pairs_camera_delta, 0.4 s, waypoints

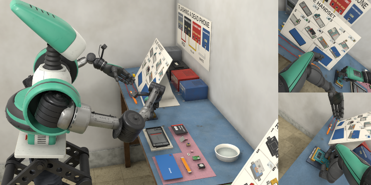R 52 118 1733, 3 91 42, -19 -41 89, 10, tips 17 29 106, 18 64 108, 7 44 68, -10 40 61, -21 40 55. L -74 -68 1838, 54 67 -51, -70 3 -71, 96, tips 15 12 123, 21 -106 124, 4 -106 125, -13 -107 122, -28 -104 102. Base. Camera 842, -4 -91 -42

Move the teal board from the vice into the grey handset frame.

R: position x=+1 y=-13 z=-15 rotation rx=+0.0 ry=+0.1 rz=-0.3 grip=-4 thumb thumb_x=+0 thumb_y=+2 thumb_z=-1 index index_x=+0 index_y=-4 index_z=-1 middle middle_x=+0 middle_y=+1 middle_z=-2 ring ring_x=+0 ring_y=+1 ring_z=-1 little little_x=+0 little_y=+0 little_z=-1 | L: position x=+0 y=+0 z=+0 thumb thumb_x=+0 thumb_y=+0 thumb_z=+0 middle middle_x=+0 middle_y=+0 middle_z=+0 | base forward=+0 left=+0 turn_left=+0.0
